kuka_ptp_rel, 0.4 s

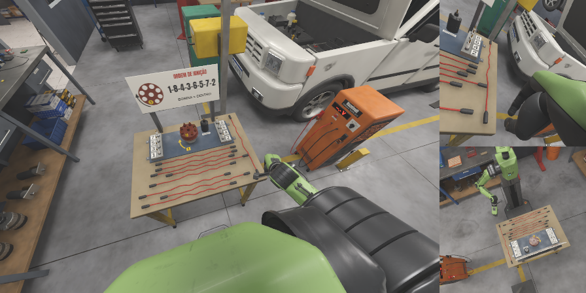R joints -29 38 134 -76 53, 330 -319 221, 0 -7 -100, 89 -45 4, 0, tips 16 37 122, 17 57 123, 6 44 74, -10 40 65. Torso joints 926. Base. Head -18 56. Camera 117 -22 850, 53 -17 -83, -31 -95 0

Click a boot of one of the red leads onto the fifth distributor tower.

PTP_REL {A1 2.09, A2 -5.36, A3 5.92, A4 -8.70, A5 -4.27}
GRIP(9.3)
